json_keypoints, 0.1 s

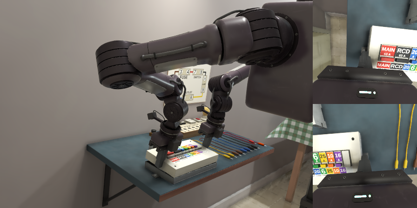R 379 -110 52, 19 1 -98, 2 -100 0, 0. L 372 158 51, 20 1 -98, 2 -100 -1, 0. Base. Camera -228 791 458, 70 -68 -22, -67 -73 12
{"right": {"points": [355.6, -110.5, 169.5, 378.3, -99.9, 51.7, 378.8, -119.9, 51.7]}, "left": {"points": [347.9, 156.4, 169.0, 371.8, 147.8, 51.3, 371.4, 167.8, 51.5]}, "base": [0.0, 0.0, 0.000]}

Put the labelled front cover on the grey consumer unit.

{"right": {"points": [356.1, -106.6, 171.4, 378.4, -93.9, 53.8, 378.9, -113.9, 53.4]}, "left": {"points": [347.1, 152.1, 170.4, 371.0, 141.8, 52.8, 370.6, 161.8, 52.7]}, "base": [-0.1, 0.0, 0.000]}
